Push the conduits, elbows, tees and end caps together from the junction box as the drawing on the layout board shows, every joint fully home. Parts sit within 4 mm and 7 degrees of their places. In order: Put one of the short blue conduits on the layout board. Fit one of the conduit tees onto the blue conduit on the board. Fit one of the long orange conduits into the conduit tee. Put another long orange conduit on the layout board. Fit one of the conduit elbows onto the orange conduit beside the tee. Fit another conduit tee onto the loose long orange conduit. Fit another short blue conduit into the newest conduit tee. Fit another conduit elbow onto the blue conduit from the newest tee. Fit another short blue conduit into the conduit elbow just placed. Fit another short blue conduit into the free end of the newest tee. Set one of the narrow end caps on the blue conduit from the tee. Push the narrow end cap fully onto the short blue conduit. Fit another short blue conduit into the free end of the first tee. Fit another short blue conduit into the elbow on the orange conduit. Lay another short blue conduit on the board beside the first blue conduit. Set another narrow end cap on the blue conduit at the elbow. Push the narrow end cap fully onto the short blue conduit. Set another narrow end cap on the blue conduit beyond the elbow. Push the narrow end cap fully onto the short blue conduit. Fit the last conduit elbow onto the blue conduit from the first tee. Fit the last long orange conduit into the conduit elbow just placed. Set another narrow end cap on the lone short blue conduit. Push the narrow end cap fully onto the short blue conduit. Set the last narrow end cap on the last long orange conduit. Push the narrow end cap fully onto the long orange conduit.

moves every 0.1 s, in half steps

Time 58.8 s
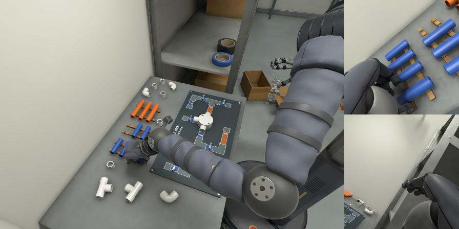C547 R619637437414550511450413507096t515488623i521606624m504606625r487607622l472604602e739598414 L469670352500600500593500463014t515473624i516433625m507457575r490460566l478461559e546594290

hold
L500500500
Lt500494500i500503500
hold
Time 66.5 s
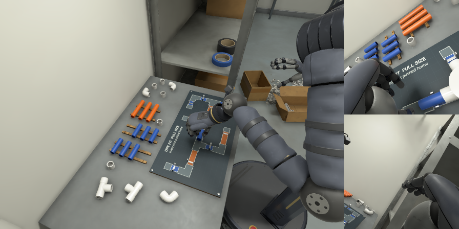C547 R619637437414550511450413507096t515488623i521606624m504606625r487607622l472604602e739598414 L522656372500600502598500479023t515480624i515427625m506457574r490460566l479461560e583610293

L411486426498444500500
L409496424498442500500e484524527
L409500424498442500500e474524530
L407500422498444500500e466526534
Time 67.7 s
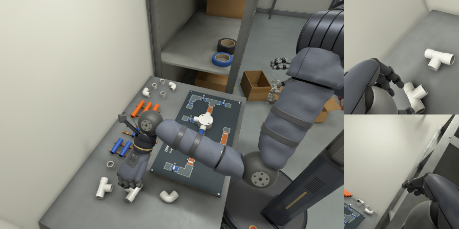C547 R619637437414550511450414507096t515488623i521606624m504606625r487607622l472604602e739598414 L467657324500600501554499584023t515480624i515427625m506457574r490460566l479461560e555620314

L483516485498488502500
hold
L500500500
hold
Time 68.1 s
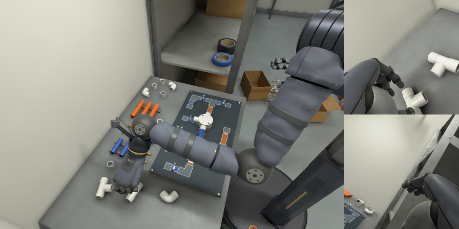C547 R619637437414550511450413507096t515488623i521606624m504606625r487607622l472604602e739598414 L465659322500600500550500587023t515480624i515427625m506457574r490460566l479461560e553620316

L498504502
L490522507
L483542511
L487546509500502500500
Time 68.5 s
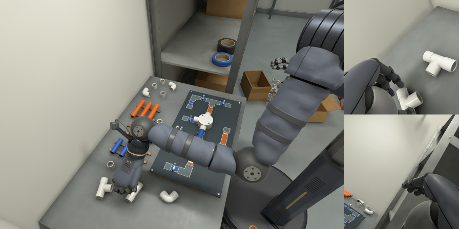C547 R619637437414550511450413507096t515488623i521606624m504606625r487607622l472604602e739598414 L463664324500600500550500587023t515480624i515427625m506457574r490460566l479461560e552620318

L496540504
L500526500500500500500
L502516498
L500508500
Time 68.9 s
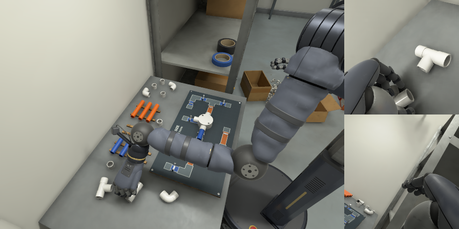C547 R619637437414550511450413507096t515488623i521606624m504606625r487607622l472604602e739598414 L462670324500600500550500586023t515480624i515427625m506457574r490460566l479461560e552621320

hold
hold
Lt500495500i500503500
Lt500494500i500504500
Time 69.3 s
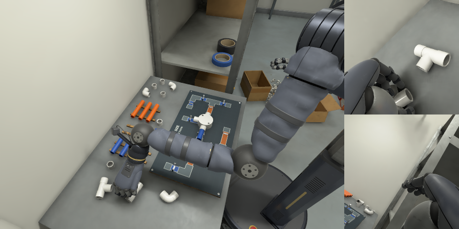C547 R619637437414550511450413507096t515488623i521606624m504606625r487607622l472604602e739598414 L462671324500600500550500586020t515478624i515428625m506457574r490460566l479461560e552621320

Lt500494500
Lt500495500i500504500
Lt500496500i500504500
Lt500496500i500504500
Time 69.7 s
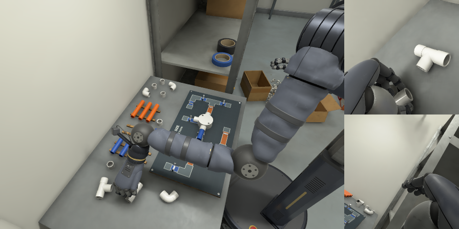C547 R619637437414550511450413507096t515488623i521606624m504606625r487607622l472604602e739598414 L462671324500600500550500586011t515471625i516433625m506457574r490460566l479461560e552621320

Lt500496500i500504500
Lt500498499i500502499
Lt501492498i501508498m500500498r500500498l500500498
Lt501486495i502514496m500500497r500500497
Lt501484495i502516496m500500497r500500497l501500497
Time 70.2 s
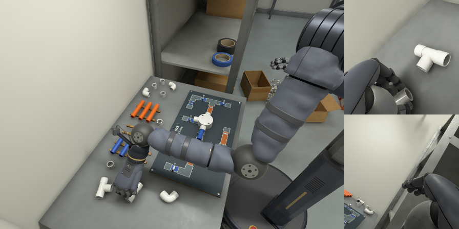C547 R619637437414550511450413507096t515488623i521606624m504606625r487607622l472604602e739598414 L462671324500600500550500586009t515470624i516434625m506457572r490460564l479461558e552621320

Lt501484495m500500497r500500497
Li502516495m500500497r500500497l501500498
Lm500500497r500500497l500500498
Lt502484495m500500497r500500497l500500498
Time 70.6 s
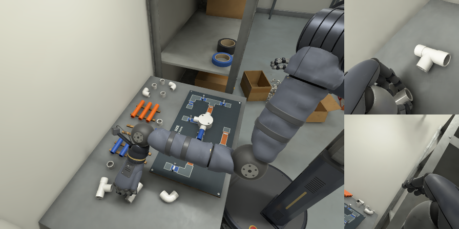C547 R619637437414550511450413507096t515488623i521606624m504606625r487607622l472604602e739598414 L462671324500600500550500586009t515470624i516435625m506457569r490460561l479461555e552621320

L500498500
L500486500i502515495m500500497r500499497l500499498
L502468500
L504440502500506500500m500500497l500499498e499490478
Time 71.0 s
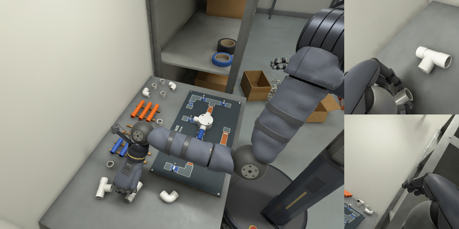C547 R619637437414550511450413507096t515488623i521606624m504606625r487607622l472604602e739598414 L462668324500600500550500586009t515470624i516435625m506457565r490460558l479460553e552621320

L512418505500514500500e502486466
L527416516500534500500m500499498r500499499l500499499
L545430525500556498500
L552458529500566498500
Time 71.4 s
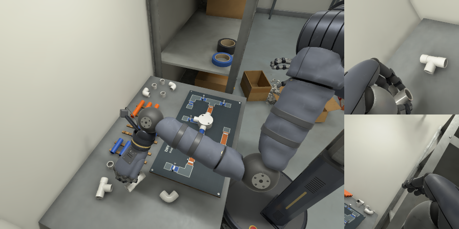C547 R619637437414550511450413507096t515488623i521606624m504606625r487607622l472604602e739598414 L467651327500600500570500572009t515470624i516435625m506456563r490459557l478459551e557618310

L554484530500568500500m500499500r499498499
L554498530500568500500e562472436
L554500530500568500500e554462435
L554500531500568500500
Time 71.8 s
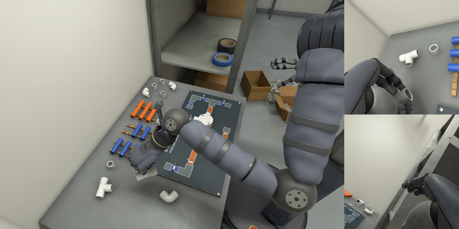C547 R619637437414550511450413507096t515488623i521606624m504606625r487607622l472604602e739598414 L479649334500600499596500529010t515470624i516435625m506455563r490457556l478459551e569612296

L554500531500570500500
L554500530500570500500
L552500529500568500500
L552500529500568498500
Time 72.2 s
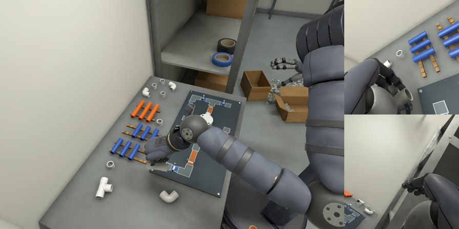C547 R619637437414550511450413507096t515488623i521606624m504606625r487607622l472604602e739598414 L491649340499600498597500478010t515470624i516435625m506455563r490457556l478459551e577601284

L552502529500568498500e512450463
L552502529500568500500e519478483
L554500530500568500500e520494495
L554498531500568500500e514500501
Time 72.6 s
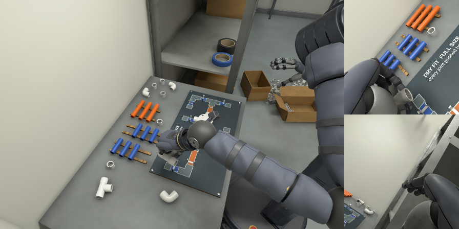C547 R619637437414550511450413507096t515488623i521606624m504606625r487607622l472604602e739598414 L502649347499600498575500433010t515470624i516435625m506455563r490457556l478459551e580595279

L552500529500570500500e510510507
L552502529500570500500e503516510
L552500529500570500500e495518512
L554500531500570500500e486510507
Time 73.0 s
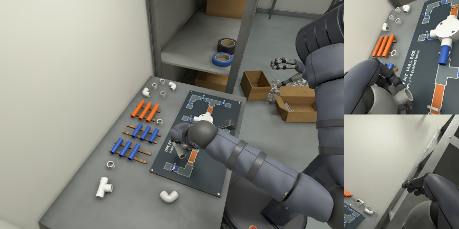C547 R619637437414550511450413507096t515488623i521606624m504606625r487607622l472604602e739598414 L514649353497600499532500405010t515470624i516435625m506455563r490457556l478459551e582597281

L554502531500570500500e470496498
L554514530500568500500
L550530527500566500500
L543560523500556498500
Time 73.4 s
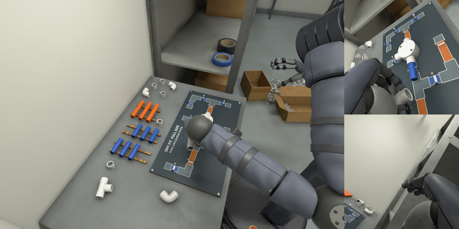C547 R619637437414550511450413507096t515488623i521606624m504606625r487607622l472604602e739598414 L525652360497600500482500402010t515470624i516435625m506455563r490457556l478459551e574596281

L531582518500542498500
L517572509500522500500
L506544502
L502520500
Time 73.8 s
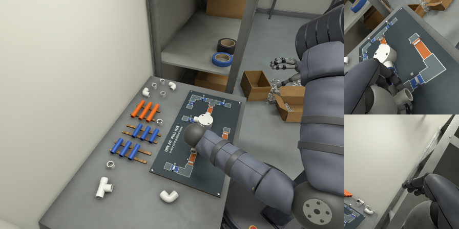C547 R619637437414550511450414507096t515488623i521606624m504606625r487607622l472604602e739598414 L529666362497600501463500407010t515470624i516435625m506455563r490457556l478459551e569599284

L500506500502500500500
hold
L498500500500500500500
hold
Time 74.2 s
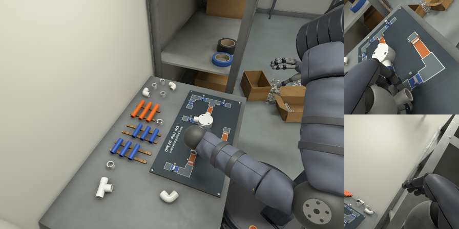C547 R619637437414550511450413507096t515488623i521606624m504606625r487607622l472604602e739598414 L529667362497600501463500407010t515470624i516435625m506455563r490457556l478459551e570599284

L502504502
L504510504500498502500
L504510506
L503504508
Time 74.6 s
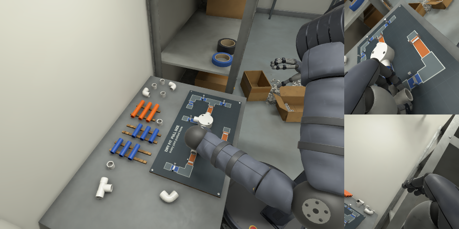C547 R619637437414550511450413507096t515488623i521606624m504606625r487607622l472604602e739598414 L530669363496600501464500407010t515470624i516435625m506455563r490457556l478459551e570600285

L505502510
L505502512
L503500508
L502500504
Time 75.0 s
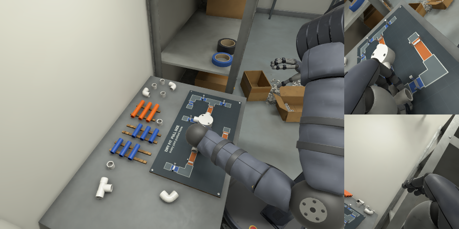C547 R619637437414550511450413507096t515488623i521606624m504606625r487607622l472604602e739598414 L531669365496600501464500407010t515470624i516435625m506455563r490457556l478459551e570601285

hold
hold
L503502508
L507502516
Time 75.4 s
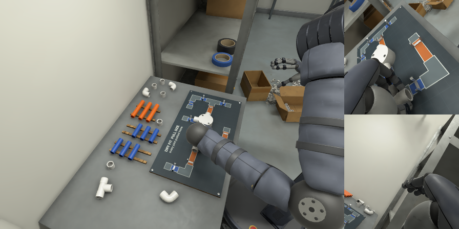C547 R619637436414550511450413507096t515488623i521606624m504606625r487607622l472604602e739598414 L531669366496600501464500407010t515470624i516435625m506455563r490457556l478459551e570601286

L507500518
L507500516
L505502512
L502500506
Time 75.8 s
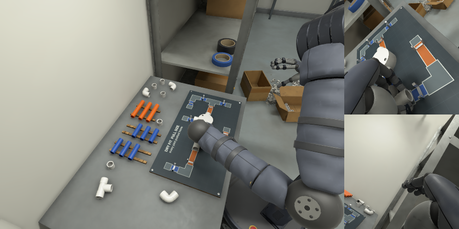C547 R619637436414550511450413507096t515488623i521606624m504606625r487607622l472604602e739598414 L532669369496600501464500407011t515471624i516437624m506455563r490457556l478459551e569603287

Lt502482495i501512496
hold
Lt501487497i501509498
L500500504500500500500t501495499i501503499
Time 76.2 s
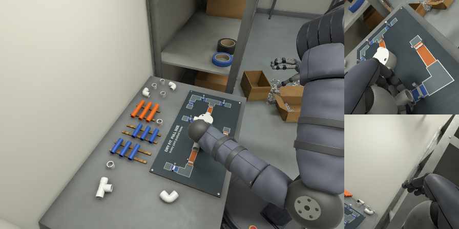C547 R619637436414550511450413507096t515488623i521606624m504606625r487607622l472604602e739598414 L532669369496600501464500407011t515472624i515436624m506455563r490457556l478459551e569603287

Lt500501500i500499500
Lt500501500i500498500
Lt500502499i500496500
Lt500503499i500495500
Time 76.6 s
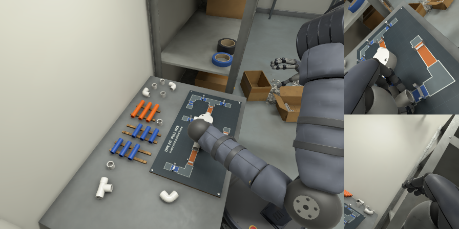C547 R619637437414550511450413507096t515488623i521606624m504606625r487607622l472604602e739598414 L532669369496600501464499407016t516476624i516433624m506455563r490457556l478459551e569603287

Lt500505500i500495501m500501505r500502504l500501502
Lt499504500m500502507r500501503l501502505
Lt500502500i500497500m500502508r500502507l500501503
Li500498500m500500506l500500502
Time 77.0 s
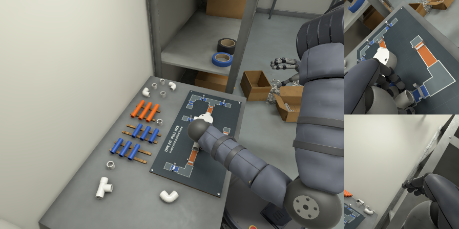C547 R619637437414550511450413507096t515488623i521606624m504606625r487607622l472604602e739598414 L532669370496600501464500407022t515480624i515429625m506457571r490459562l478460555e569603287

Lt500499500r500500504l500500502
Lm500499502r500500502
Lr500500502
L500498498m500500501l501500502
L500486498
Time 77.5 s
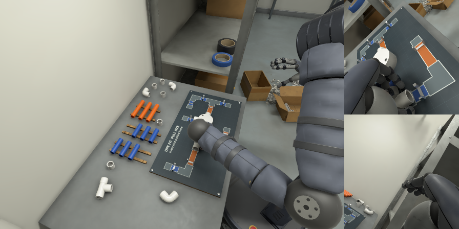C547 R619637437414550511450413507096t515488623i521606624m504606625r487607622l472604602e739598414 L532668369497600501464500407022t515479624i515427625m506456574r490460565l478460558e569603287

L498468502500498500500t500496500i500503500r500500501l501501502
L481446517500484500500i500504500
L460432536500466498500t500496500i500504500
L436446554500450498500e482534535
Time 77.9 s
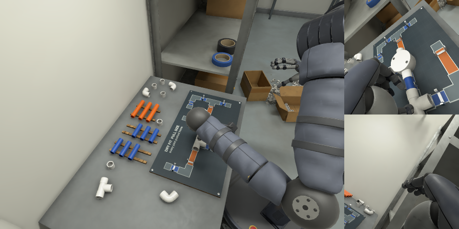C547 R619637436414550511450413507096t515488623i521606624m504606625r487607622l472604602e739598414 L526656374497600500480500402016t516475624i516431625m506456574r490460566l479461559e567602287

L422470565500436498500t500493499i500507499m500500498r500500498l500499499e482554557
L415488571500430498500t500498500i500502500m499500500r500500499l500499500e481564573
L413496573500428500500t500493498i501508498m500500499r500500498l500500499e483564585
L413500573500428500500t499503501i499498501m500500502r500500501l500500501e484564599
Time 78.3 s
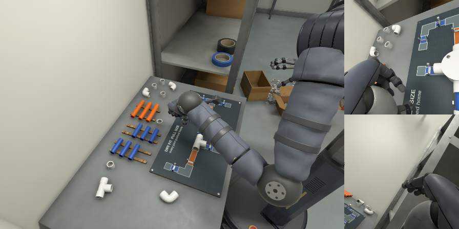C547 R619637437414550511450414507096t515488623i521606624m504606625r487607622l472604602e739598414 L508654389499600499531499405007t516469623i516437624m506456573r490460565l479461559e563615302

L413500573500428500500i499497501m500500501e485562611
L413500573502428500500e484554621
L413502573502428500500e484544629
L413506571500430500500e483532635
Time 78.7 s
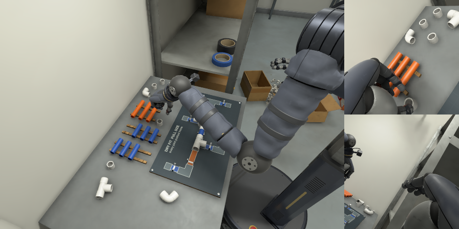C547 R619637437414550511450413507096t515488623i521606624m504606625r487607622l472604602e739598414 L489654404500600500575500433013t515473625i515433626m506456574r490460566l478461560e559626327

L419512569500434500500
L438518554500448502500
L460522536500464502500
L481516517500482502500
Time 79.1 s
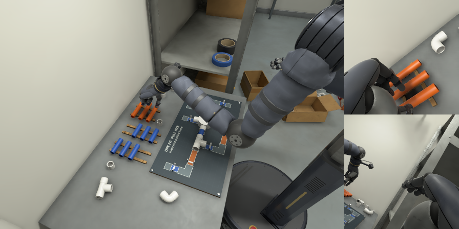C547 R619638437414550511450414507096t515488623i521606624m504606625r487607622l472604602e739598414 L477658414501600500593500462014t515473625i515433626m506456574r490460566l478460560e556628349

hold
hold
L500502500500500500500
L500502500
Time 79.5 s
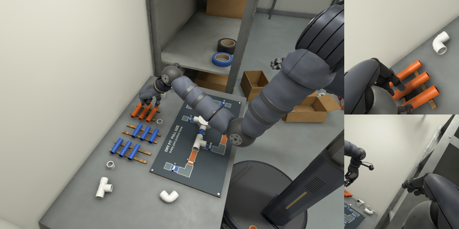C547 R619637437414550511450413507096t515488623i521606624m504606625r487607622l472604602e739598414 L477658415500600500593500463014t515473625i515433626m506456574r490460566l478461560e556628351

hold
hold
L505522510
L509544519
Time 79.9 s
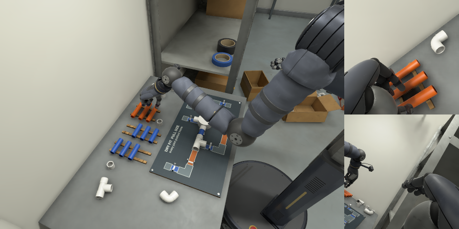C547 R619637436414550511450413507096t515488623i521606624m504606625r487607622l472604602e739598414 L478661416500600500593500463014t515473625i515433626m506456574r490460566l478461560e556628351

L507548516
L502538506
L502528500
L502518498
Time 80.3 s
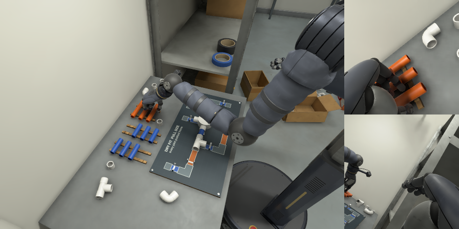C547 R619637437414550511450413507096t515488623i521606624m504606625r487607622l472604602e739598414 L479669417500600500593500463014t515473625i515433626m506456574r490460566l478461560e558629352

L500508500
hold
hold
Lt500494500i500505500
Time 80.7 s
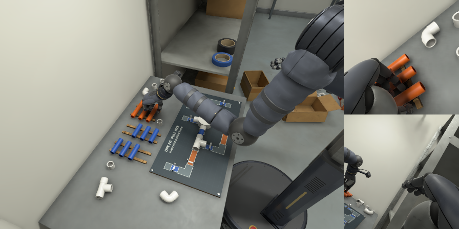C547 R619637437414550511450413507096t515488623i521606624m504606625r487607622l472604602e739598414 L479669417500600500593500463013t515473625i515433626m506456574r490460566l478461560e558629352

Lt500493500i500506500
Lt500493500i500506500
Lt500498499
Lt501492497i502508497m500500499r500500499l501500499
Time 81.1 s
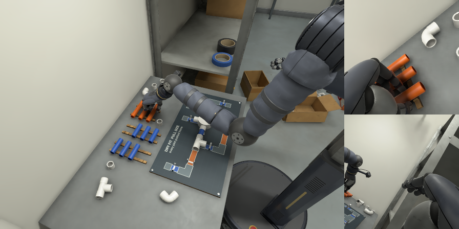C547 R619637437414550511450413507096t515488623i521606624m504606625r487607622l472604602e739598414 L479669417500600500593500463007t515469625i515437626m506456574r490460566l478460560e558629352

Lt501486495i502514495m500500497r500500497l501500497
Lt502481494i503518493
Lm500500497r500500497l501500497
Li503517494m500500497r500500497
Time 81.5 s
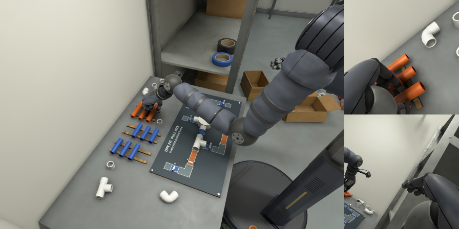C547 R619637437414550511450413507096t515488623i521606624m504606625r487607622l472604602e739598414 L479669417500600500593500463005t515468624i515439625m506456571r490460563l479460556e558629352

Lm500500497l500500498
Lm500500497r500500497l500500498
L500498500
L500488500m500500497r500499497l500499498
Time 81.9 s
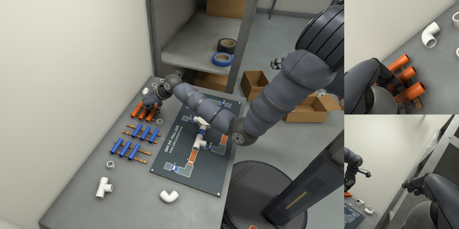C547 R619637437414550511450413507096t515488623i521606624m504606625r487607622l472604602e739598414 L479669417500600500593500463005t515468624i516439625m506456567r490460559l479460554e558629352

L500474498
L504454492m500500497r500499498l500499498
L511440481498500500500
L529444456496500502500
